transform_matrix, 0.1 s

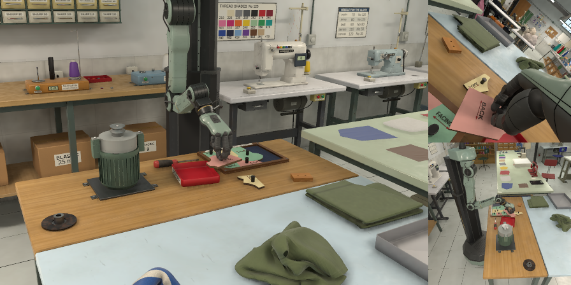R 382 264 90, 6 5 -100, 65 75 7, 5, tips 19 44 149, 31 67 150, 8 69 150, -13 50 72. Base. Camera 1929 602 679, -92 -22 -32, -24 97 2
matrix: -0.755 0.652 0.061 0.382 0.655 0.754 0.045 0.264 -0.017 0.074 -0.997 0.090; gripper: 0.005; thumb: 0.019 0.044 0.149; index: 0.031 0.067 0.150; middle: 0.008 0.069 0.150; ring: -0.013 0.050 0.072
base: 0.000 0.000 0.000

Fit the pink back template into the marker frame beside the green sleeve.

matrix: -0.899 0.436 0.031 0.325 0.437 0.897 0.064 0.293 0.001 0.071 -0.997 0.089; gripper: 0.000; thumb: 0.019 0.049 0.148; index: 0.030 0.064 0.149; middle: 0.009 0.068 0.149
